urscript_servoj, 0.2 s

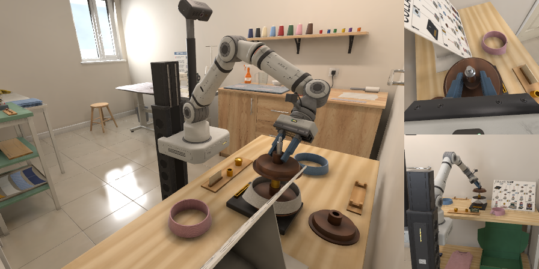R joints 14 36 81 -48 74 111, 603 -303 205, -22 -67 -70, -95 30 1, 33. Torso joints 404. Base. Camera 774 -897 500, -56 74 -36, 80 59 -3
servoj([0.2515, 0.6228, 1.4192, -0.8297, 1.2853, 1.9442])
rq_move(178)
set_torso([0.404])
set_base([0.000, 0.000, 0.0000])

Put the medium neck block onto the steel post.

servoj([0.2509, 0.6505, 1.4544, -0.8436, 1.2418, 1.9934])
rq_move(254)
set_base([0.000, 0.000, 0.0002])
